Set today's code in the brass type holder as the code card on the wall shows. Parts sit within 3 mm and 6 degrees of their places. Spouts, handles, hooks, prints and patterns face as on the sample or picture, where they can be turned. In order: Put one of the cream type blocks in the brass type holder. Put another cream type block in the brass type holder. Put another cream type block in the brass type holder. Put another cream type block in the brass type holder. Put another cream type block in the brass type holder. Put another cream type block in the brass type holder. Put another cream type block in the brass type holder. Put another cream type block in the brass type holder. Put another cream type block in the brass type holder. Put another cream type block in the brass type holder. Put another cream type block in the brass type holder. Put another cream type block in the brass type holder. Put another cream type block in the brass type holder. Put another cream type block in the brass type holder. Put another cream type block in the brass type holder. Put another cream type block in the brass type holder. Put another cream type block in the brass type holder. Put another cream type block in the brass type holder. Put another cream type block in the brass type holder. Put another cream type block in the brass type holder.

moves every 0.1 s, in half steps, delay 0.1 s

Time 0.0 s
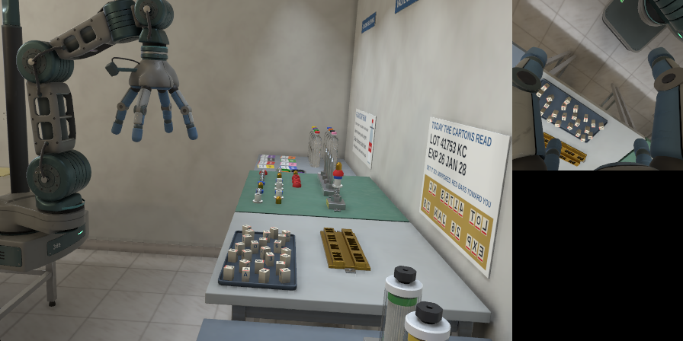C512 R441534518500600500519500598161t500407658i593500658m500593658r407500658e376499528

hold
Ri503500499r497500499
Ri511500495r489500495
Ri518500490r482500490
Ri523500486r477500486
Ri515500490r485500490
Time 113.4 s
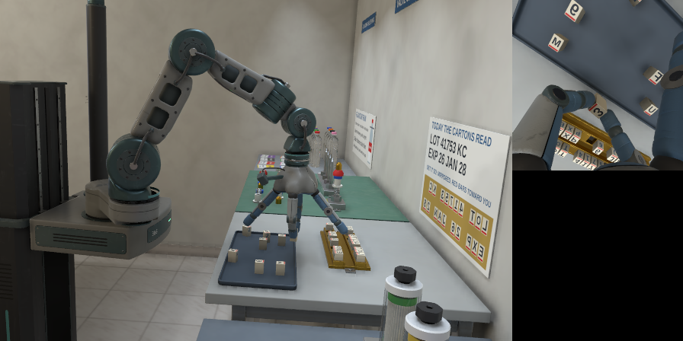C512 R528591522503600499531500595017t500482658i617500644m500518658r383500644e463490508

R595502568499590498500i501500499r499500499
R595504568499590498500i499500501r501500501
R594504569501588497500
R593506567501588497500e580550556
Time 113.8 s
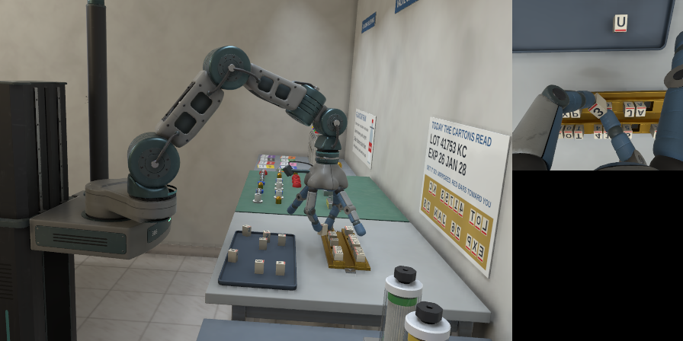C512 R548592537501600497582501557017t500482658i618500643m500518658r382500643e481497520

R593506567499588498500e577558559
R581508558499576498500
R558510543501554497500
R531508522501530497500
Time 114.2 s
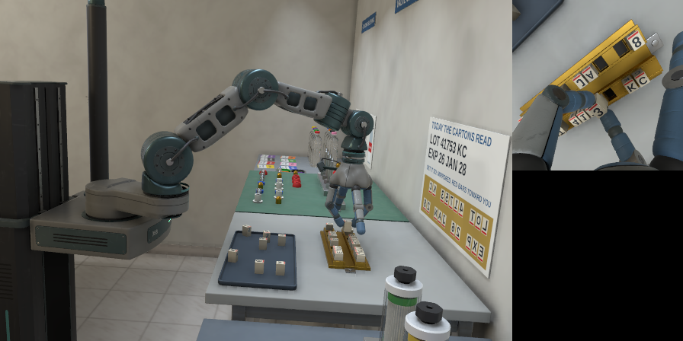C512 R566593550499600496600501502017t500482658i617500644m500518658r383500644e498509533

hold
hold
hold
hold
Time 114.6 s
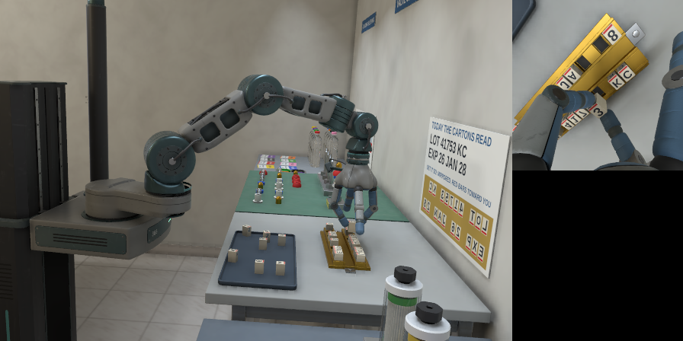C512 R568594551500600497600500494017t500482658i617500644m500518658r383500644e501512535

R500500500
R501508502
R503524501
R502532499
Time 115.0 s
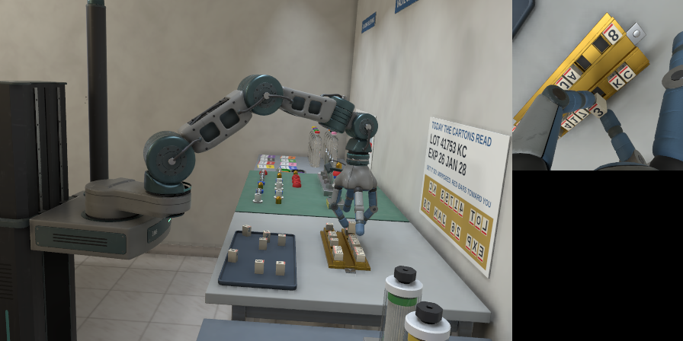C512 R569595552500600497600500494017t500482658i617500644m500518658r383500644e501512535

R500530500
R500522500
R498518501
R499514498
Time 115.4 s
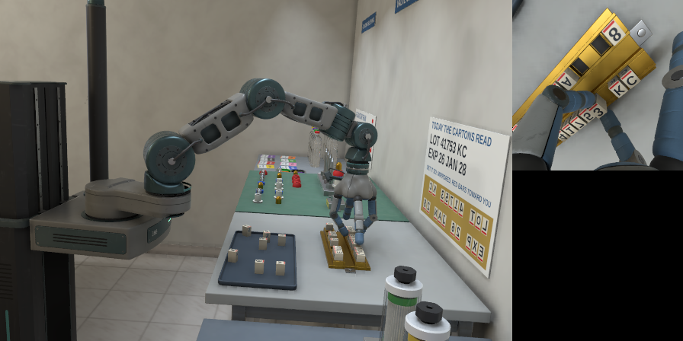C512 R569601552500600497600500494017t500482658i617500644m500518658r383500644e503514536

hold
R500500500
hold
hold
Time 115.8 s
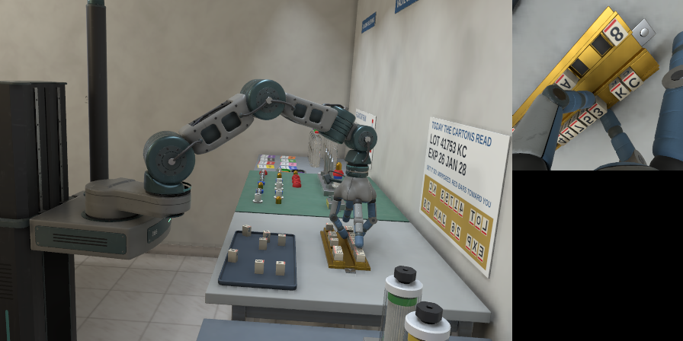C512 R569603551500600497600500494017t500482658i617500644m500518658r383500644e503514536

R500498500t500501499m500499499
Rt500499500m500499500
R500498500t500498500m500502500
R500494500t500496500m500504500
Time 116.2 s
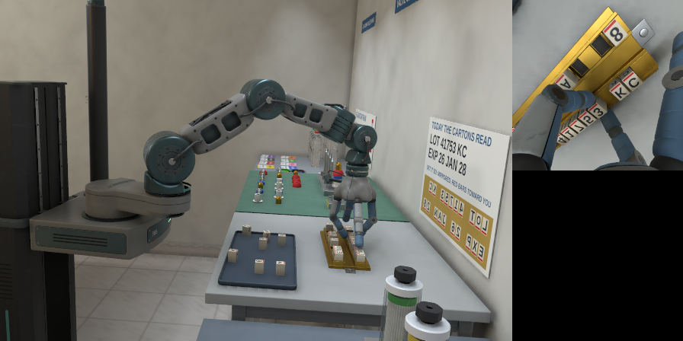C512 R569602551500600497600500494019t500481658i617500644m500518658r383500644e503514536

R500476500t500496500m500505500
R496460500500498500500i502500498r498500498
R478464500500482500500t500499500i505500496r495500496
R454476499500460500500i506500495r494500495
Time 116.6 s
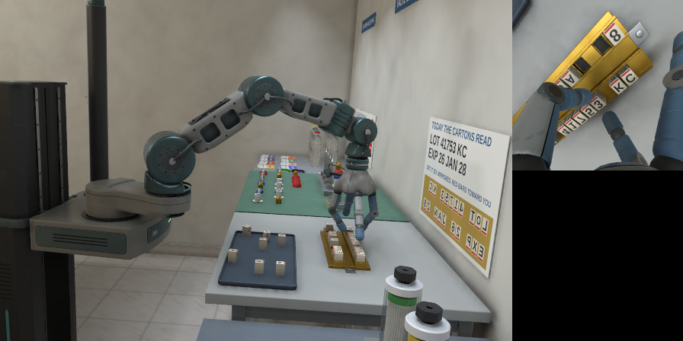C512 R568597552500600497600500496027t500477658i618500644m500523658r383500644e502512535

R425488498500432500500i505500496r495500496
R400496497501410502500i503500497r497500497
R386500497501398502500
R384502496502396504500e417460461
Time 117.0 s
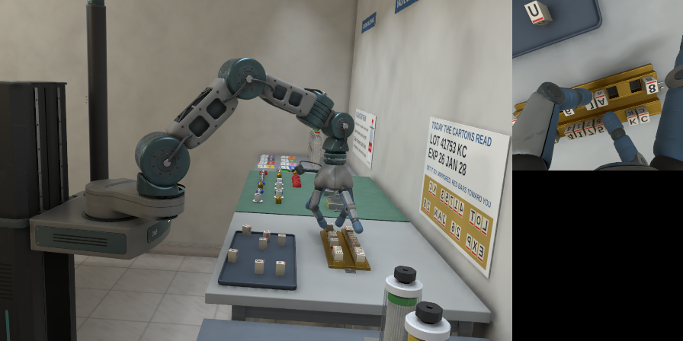C512 R551595551502600498588500547028t500477658i623500639m500523658r377500639e490503531

R385502498502396504500
R385504498502398504500
R385506498500398504500
R391508497500402504500
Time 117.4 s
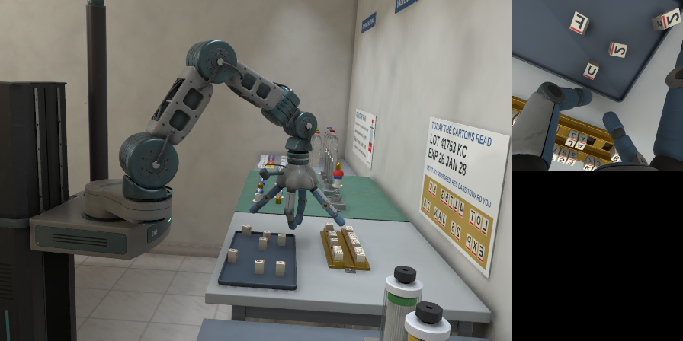C512 R527596551502600500532500595028t500477658i624500639m500523658r376500639e472494524

R416510498499424503500
R448512499499450503500
R476508501499476503500
hold
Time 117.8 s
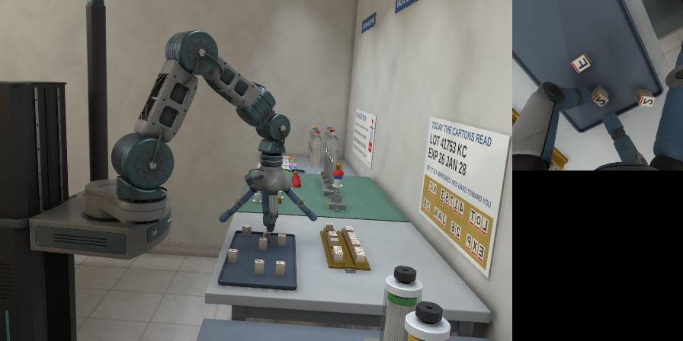C512 R511598551501600500483500598028t500477658i624500638m500523658r376500639e461490520

hold
hold
hold
R500512500
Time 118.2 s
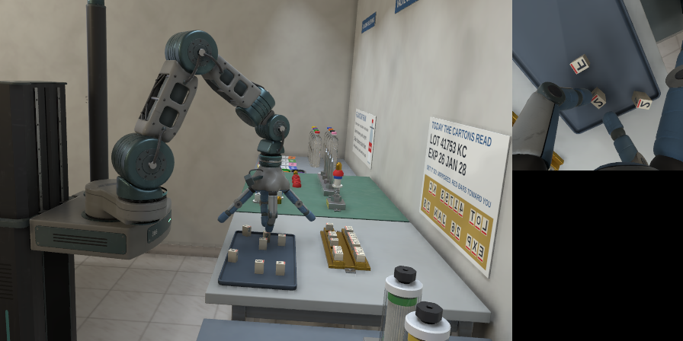C512 R511598551500600500482500598028t500477658i624500638m500523658r376500639e461490520

R500524500
R500528500
R500522500t500506500m500494500
R500514500
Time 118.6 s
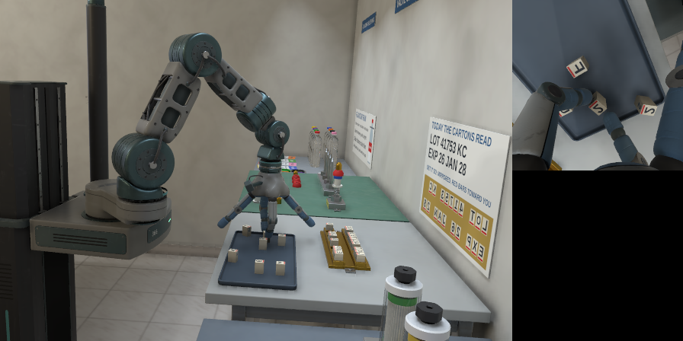C512 R511602551500600500482500598028t500477658i624500638m500523658r376500639e463491521

Rt500506499m500493499
Rt500506499m500493499
R500498500t500503499m500496498
R500488500i498500501m500496498r501500501
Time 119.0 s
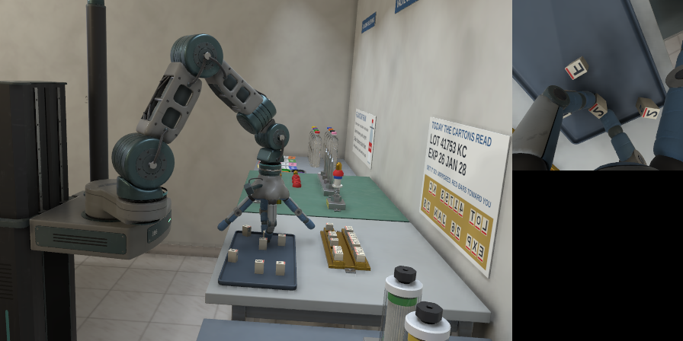C512 R511603551500600500482500598017t500483658i624500638m500518659r376500639e464492522

R500476500i498500502r502500502
R500458500i497500503r503500503
R504446498500502500500i495500504
R517452494500518500500i497500503
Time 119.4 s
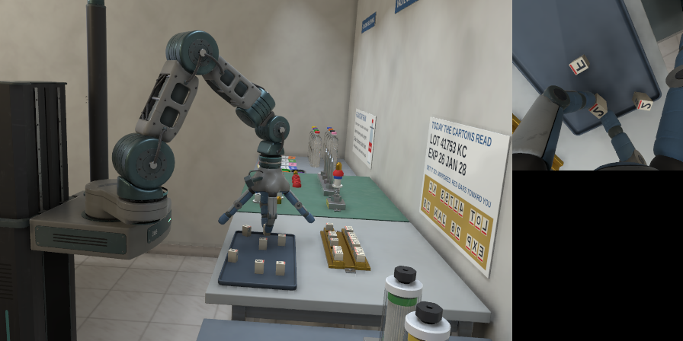C512 R511597551500600500482500598017t500483658i621500641m500518658r379500641e462490520

R534470487500540500500
R559486479500568500500i498500501
R577496470500590500500i500500499
R586502465500602500500i500500499
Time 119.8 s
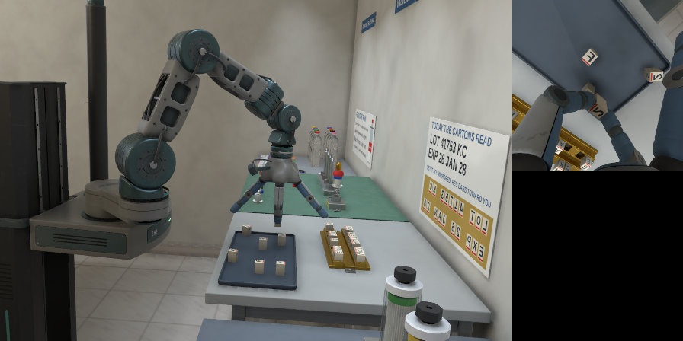C512 R520591547500600500519500598017t500483658i618500643m500518658r379500641e463489519

R586502465500604500500i499500501e556528500
R586502465500604500500
R585504464499604498500
R587508467499604498500
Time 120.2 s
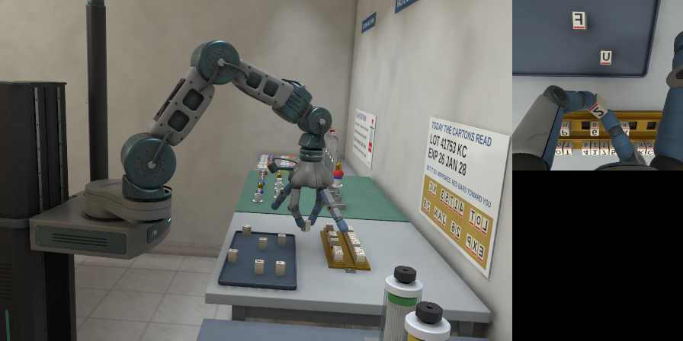C512 R538592540499600500581501558017t500483658i617500644m500518658r379500641e475495519

R583508469501598497500
R563510475501576497500
R540512482499550498500
R517508494499524498500
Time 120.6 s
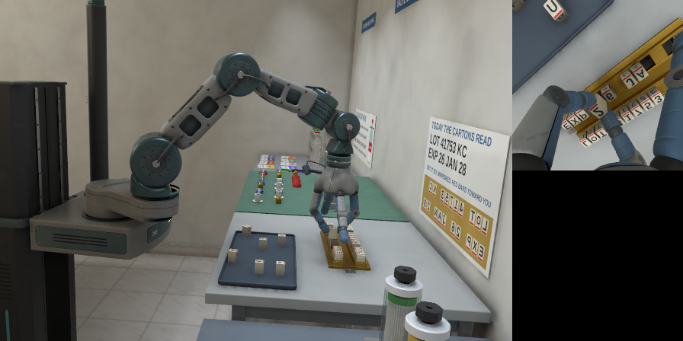C512 R553594534500600500600500499017t500483658i617500644m500518658r379500641e487501520

hold
hold
hold
hold
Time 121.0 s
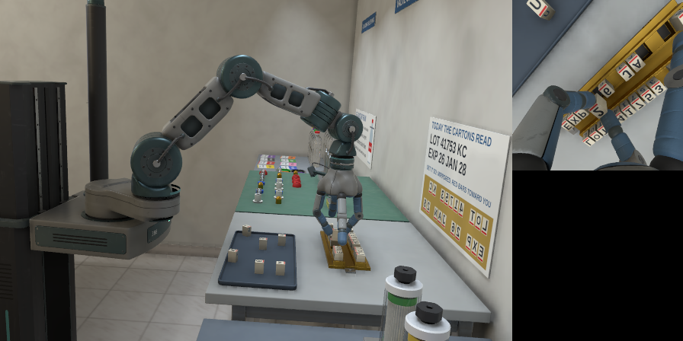C512 R554594533500600500600500493017t500483658i617500644m500518658r379500641e489502520

R502514499
R502530499
R500534500
R498526501
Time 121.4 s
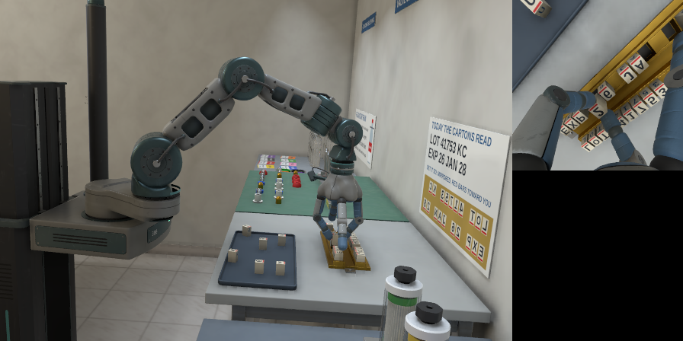C512 R554598533500600500600500493017t500483658i617500644m500518658r379500641e490503521

R500520500
R500516500
R500510500
hold
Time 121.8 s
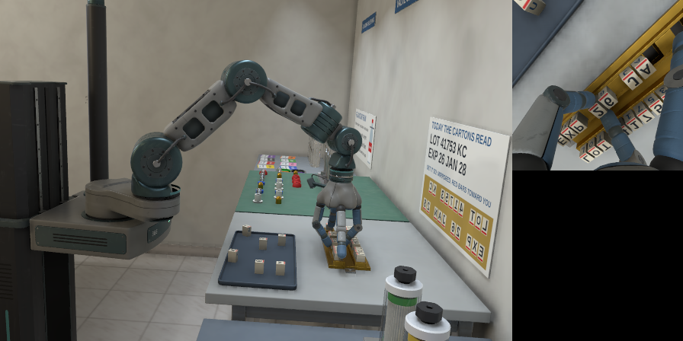C512 R554602533500600500600500493017t500483658i617500644m500518658r379500641e491504521

hold
Rt500502499m500497499
R500498500t500501500m500499500
Rt500499500m500501500
R500494500t500497500m500503500
R500476500t500495500m500505500
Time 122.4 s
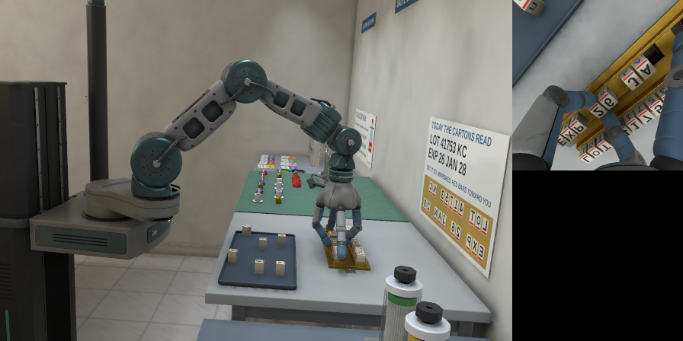C512 R554602533500600500600500493018t500482658i617500644m500519659r379500641e491504521

R497460499500502500500t500495499i504500497m500504499r498500498
R476464492i505500496m500502499
R449476483500504500500t500499500i506500495r497500497
R414488472503508501500e430464464
